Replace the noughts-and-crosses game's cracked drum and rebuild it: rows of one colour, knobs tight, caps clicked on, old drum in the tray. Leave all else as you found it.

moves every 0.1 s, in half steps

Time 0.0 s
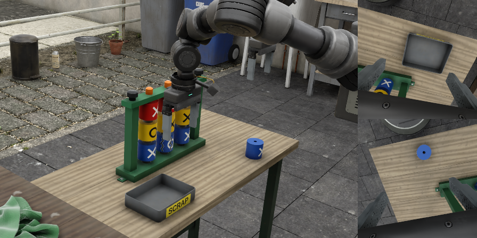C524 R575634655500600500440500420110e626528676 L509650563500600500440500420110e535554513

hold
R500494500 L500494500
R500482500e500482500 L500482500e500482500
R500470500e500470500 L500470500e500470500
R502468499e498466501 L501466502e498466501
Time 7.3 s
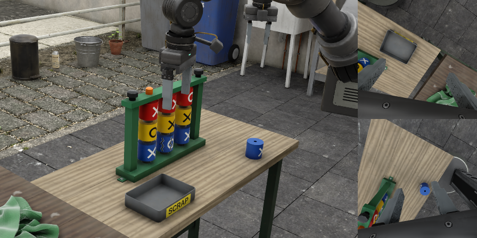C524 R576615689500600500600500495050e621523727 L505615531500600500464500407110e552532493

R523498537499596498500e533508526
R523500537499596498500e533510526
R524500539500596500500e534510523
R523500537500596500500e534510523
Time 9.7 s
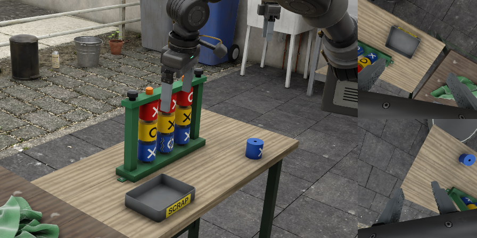C524 R587615707500600499507499400050e639528739 L504613525494599514459511409110e560535482

L499496477522510512500e540536444
L499498482525512513500e541544442
L497500488527514515500e539552442
L496502495528516517500e535562444
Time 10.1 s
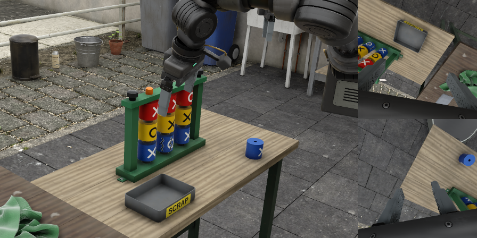C524 R587615707500600500507500400050e639529739 L504612522487594531450521416110e567544471

L495504504530518518500
L493506512532522522500e527582450
L490506524534524523500e521588458
L489504539535528527500e516592464
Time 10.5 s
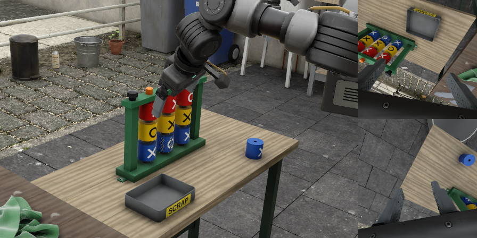C524 R587615707500600500507500400050e639529739 L502613525480583553435529430110e573558462

L489502553536530529500e503602474
L486502567536530529500
L483502578536530529500
L483506591535532525500e462608511
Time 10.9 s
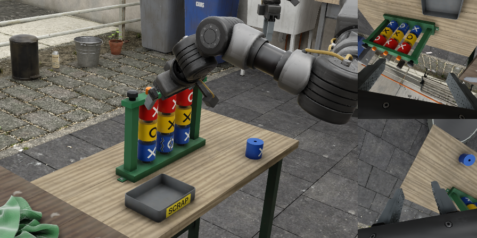C524 R587615707500600500507500400050e639529739 L499614537479563574417529452110e572578458

L487510604535532521500e445612527
L490518622533534513500e426610547
L496528635530534504500e419598564
L505530649524536497500e407582582
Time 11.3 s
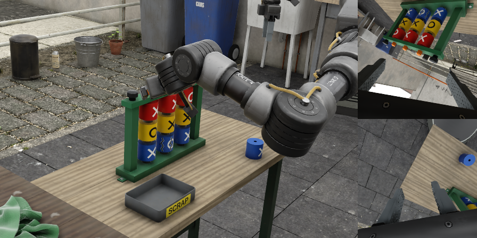C524 R587615707500600500507500400050e639529739 L498618561493545589407530478110e559598466

L517530662519538494500e401564596
L530524672513542494500e398544612
L542518677507546496500e395520625
L554512674499548498500e402498633
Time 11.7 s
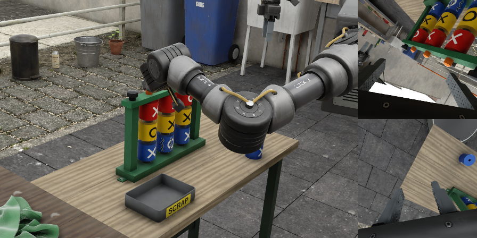C524 R587615707500600500506500400050e638528739 L503622593521538590406534508110e540608486

L564508667493548504500e404474641
L571504654486548508500e418454645
L573502641481546514500e431434646
L572502623478544519500e443418644
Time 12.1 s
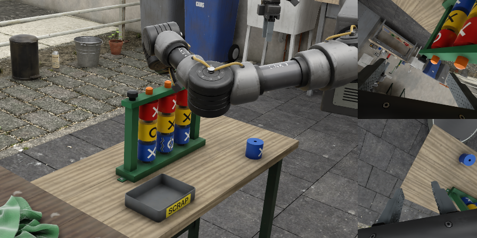C524 R587615707500600500506500400050e639529739 L516623623545547576411530534110e523600514

L568506603475542522500e458406640
L559508585473538527500e473398633
L547510567469534530500e491390630
L534508552468530532500e503390622
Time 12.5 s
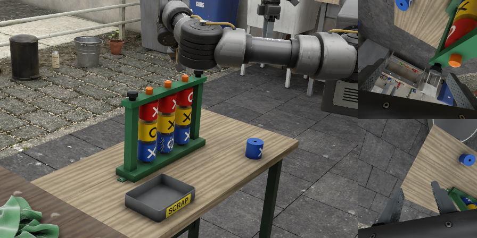C524 R587615707500600500507500400050e639529739 L527625639551568553417523551110e516582540

L522506537468526534500e517390612
L510504526469522536500e528392602
L496500516470518538500e536398594
L488496508470514538500e544406585
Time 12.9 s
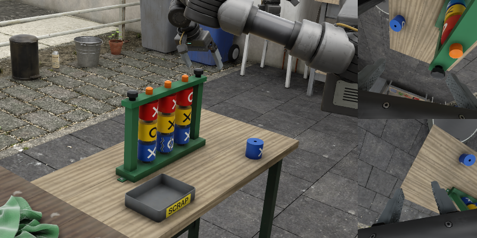C524 R587615707500600500507500400050e639529739 L528626643539587530420516558110e521561560

L480490502471512536500e548412578
L475486499475508535500e552420568
L470478496478506532500e551428560
L469476493480504531500e550438550
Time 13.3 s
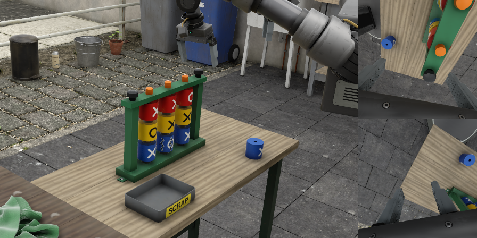C524 R587615707500600500507500400050e638528739 L523623643520597513421508561110e530546574

L471474492483504528500e546448543
L472476491485502525500e542458537
L475476493487502520500e536466531
L479480494490502515500e530472524
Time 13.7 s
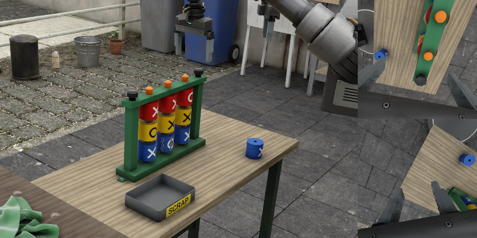C524 R587615707500600500507500400050e639529739 L518618642505600503421502561110e538537581

L486484496493502512500
L491490497496500507500
L495494497497500505500
hold
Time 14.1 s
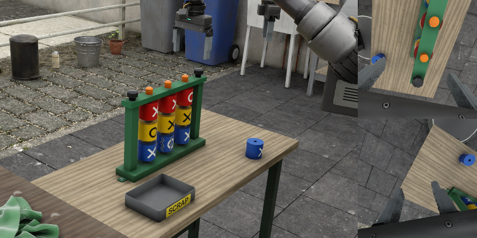C524 R587615707500600500507500400050e638528739 L516616641500600500421500562110e541534583

L500500500
hold
hold
L497508503500500500460
L494518508500500500460
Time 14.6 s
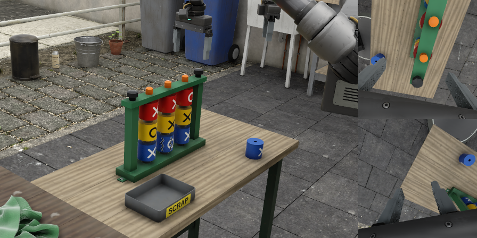C524 R587615707500600500507500400050e639528739 L516617642500600500421500562100e541534584

L488534514500498500460
L484544517500498500460
L484542515500500500465
L490532507
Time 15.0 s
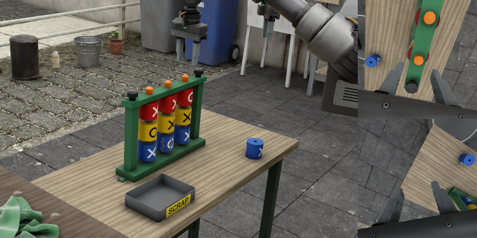C524 R587615707500600500506500400050e639528739 L513624645500600500421500561044e540540587

L496516501
hold
hold
hold
hold
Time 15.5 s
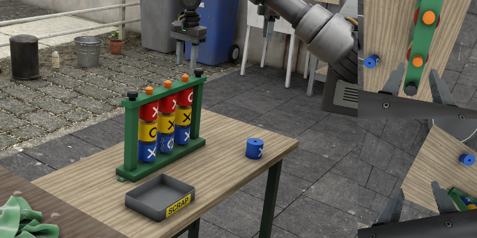C524 R587615707500600500507500400050e639528739 L513626644500600500421500562044e539541588

L501514502
L501530502
L500552500
L500562500
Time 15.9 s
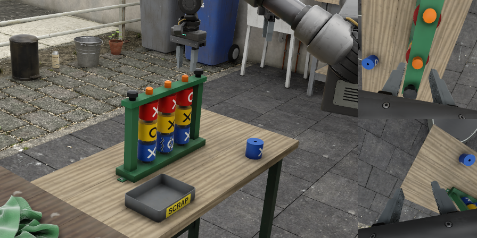C524 R587615707500600500507500400050e639528739 L513631645500600500421500562044e537544588

L499554498
L500536500500500500466
L500516500
hold
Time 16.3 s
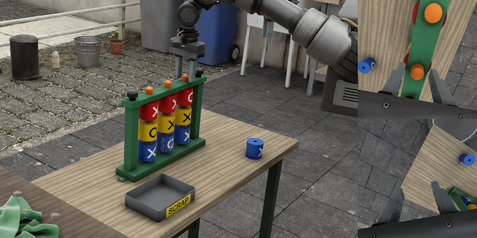C524 R587615707500600500507500400050e639528739 L513639645500600500421500562041e535550589

hold
L500500500
hold
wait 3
L500488500
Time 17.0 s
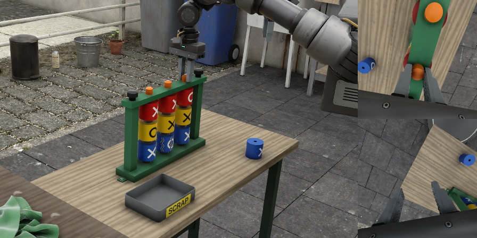C524 R587615707500600500507500400050e639528739 L513639645500600500421500562021e535550589

L500474500
L500458500
L501448498
L513468488
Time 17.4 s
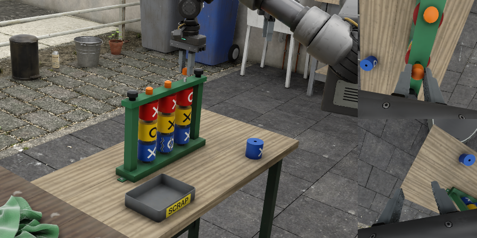C524 R588615707500600500507500400050e639528739 L513632645500600500421500562021e536546588

L525492478e496480472
L544524464e481492456
L560548451e470506448
L571566444e464524448
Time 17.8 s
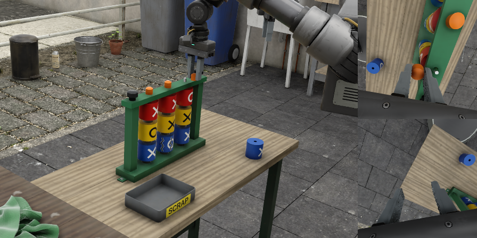C524 R587615707500600499507499400050e639528739 L522637638499600500421500562021e534544581

L571578444e465536458
L564588450e469544474
L559594453
L556600456
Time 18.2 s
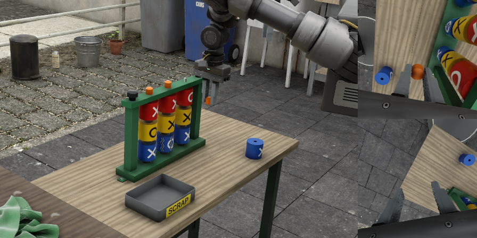C524 R587615707500600500507500400050e639528739 L534654628500600500421500562021e528552575

L552602457
L549606460
L546608464e484576509
L544608466
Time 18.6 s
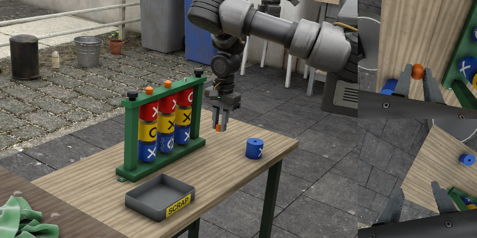C524 R587615707500600500506500400050e639529739 L543674621500600500421500562021e523566576

L542606467
L542608467
L537604470
L525590478
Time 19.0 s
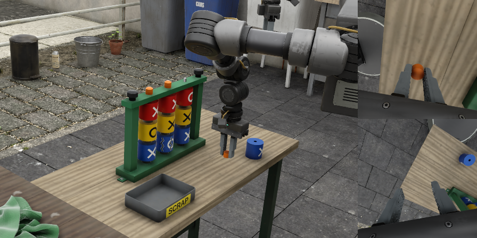C524 R587615707500600500507500400050e639529739 L551694615500600500421500562021e522584578

L515572487e499580490
L507546494
L503528497
hold
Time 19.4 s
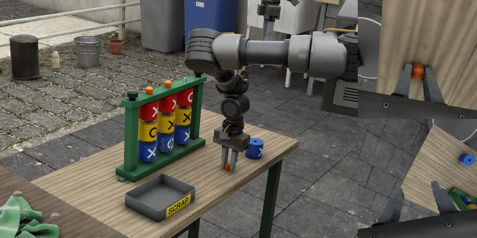C524 R587615707500600500507500400050e638528739 L552703614500600500421500562021e522595576

hold
hold
L500500500502500499523
hold
hold
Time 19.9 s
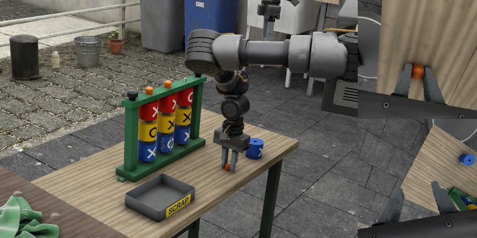C524 R587615707500600500507500400050e638528739 L552703614500600500421500562028e522596576

hold
hold
hold
L500498500
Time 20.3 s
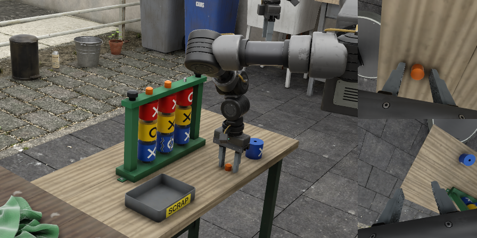C524 R587615707500600500506500400050e639528739 L552703614500600501421500562044e522596576

L500482500
L498462501
L488430503
L476404505
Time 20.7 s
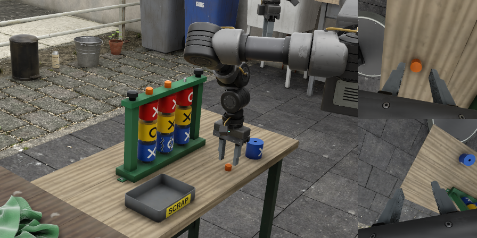C524 R587615707500600500507500400050e638528739 L551694614500600501421499562044e521591575

L459388510
L448386513e499398477
L440388516
L434390517
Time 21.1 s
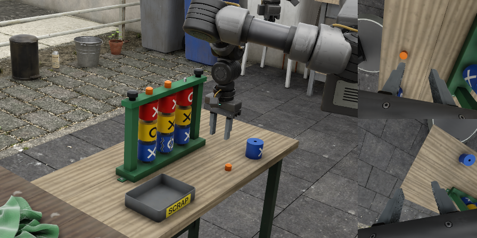C524 R587615707500600500507500400050e639529739 L541673617500600501421500562044e521572570

L432392518
L428394517
L428396517
L426396518e522426491
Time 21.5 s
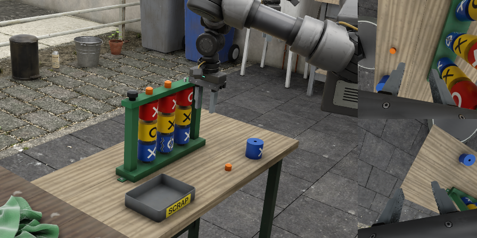C524 R587615707500600500507500400050e639529739 L527652620500600501421500562044e523558565

L427400520e525432501
L423400521498500501500
L419408522
L416418521
